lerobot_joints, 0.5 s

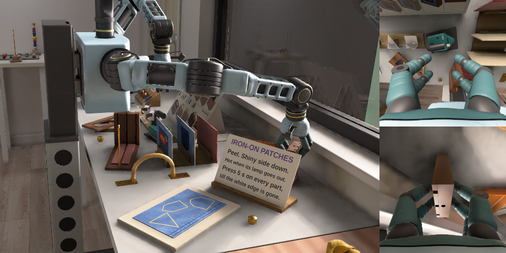R joints 100 56 -113 68 -70 67 51, 586 -388 99, 18 18 -97, -71 70 0, 22, tips 19 -19 131, 19 19 131, -19 19 131, -19 -19 131. L joints 144 32 -113 135 -51 72 -5, 274 86 219, 1 7 -100, -2 -100 -7, 40, tips 19 28 131, 19 -28 131, -19 -28 131, -19 28 131. Torso joints 657. Base. Camera -153 -1494 603, 31 90 -32, 95 -32 3
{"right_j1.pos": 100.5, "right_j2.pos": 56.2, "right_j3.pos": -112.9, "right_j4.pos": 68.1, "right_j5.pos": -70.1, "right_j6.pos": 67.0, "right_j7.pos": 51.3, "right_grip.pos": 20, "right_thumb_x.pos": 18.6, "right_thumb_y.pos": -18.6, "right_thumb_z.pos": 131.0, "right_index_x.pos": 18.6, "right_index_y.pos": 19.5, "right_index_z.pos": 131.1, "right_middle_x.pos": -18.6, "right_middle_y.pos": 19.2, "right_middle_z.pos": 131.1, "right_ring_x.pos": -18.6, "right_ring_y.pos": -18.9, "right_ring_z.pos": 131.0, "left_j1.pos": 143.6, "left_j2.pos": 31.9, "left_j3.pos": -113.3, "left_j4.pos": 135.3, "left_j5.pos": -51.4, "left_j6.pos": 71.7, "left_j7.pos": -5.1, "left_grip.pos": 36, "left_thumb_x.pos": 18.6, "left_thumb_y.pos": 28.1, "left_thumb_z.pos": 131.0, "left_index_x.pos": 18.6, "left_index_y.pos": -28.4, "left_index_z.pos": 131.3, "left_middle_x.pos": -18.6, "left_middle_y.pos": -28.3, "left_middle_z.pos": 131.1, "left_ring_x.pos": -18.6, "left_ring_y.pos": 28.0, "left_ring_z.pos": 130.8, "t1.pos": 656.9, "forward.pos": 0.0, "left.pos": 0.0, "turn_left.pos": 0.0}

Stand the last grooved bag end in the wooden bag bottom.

{"right_j1.pos": 103.9, "right_j2.pos": 56.7, "right_j3.pos": -111.9, "right_j4.pos": 68.6, "right_j5.pos": -70.4, "right_j6.pos": 71.1, "right_j7.pos": 52.2, "right_grip.pos": 5, "right_thumb_x.pos": 18.6, "right_thumb_y.pos": -6.8, "right_thumb_z.pos": 126.5, "right_index_x.pos": 18.6, "right_index_y.pos": -1.2, "right_index_z.pos": 123.2, "right_middle_x.pos": -18.6, "right_middle_y.pos": -0.5, "right_middle_z.pos": 123.3, "right_ring_x.pos": -18.6, "right_ring_y.pos": -0.1, "right_ring_z.pos": 123.7, "left_j1.pos": 143.6, "left_j2.pos": 31.9, "left_j3.pos": -113.3, "left_j4.pos": 135.3, "left_j5.pos": -51.4, "left_j6.pos": 71.7, "left_j7.pos": -5.1, "left_grip.pos": 36, "left_thumb_x.pos": 18.6, "left_thumb_y.pos": 28.6, "left_thumb_z.pos": 131.0, "left_index_x.pos": 18.6, "left_index_y.pos": -28.2, "left_index_z.pos": 131.3, "left_middle_x.pos": -18.6, "left_middle_y.pos": -29.0, "left_middle_z.pos": 131.0, "left_ring_x.pos": -18.6, "left_ring_y.pos": 28.9, "left_ring_z.pos": 131.0, "t1.pos": 657.0, "forward.pos": 0.0, "left.pos": 0.1, "turn_left.pos": 0.0}
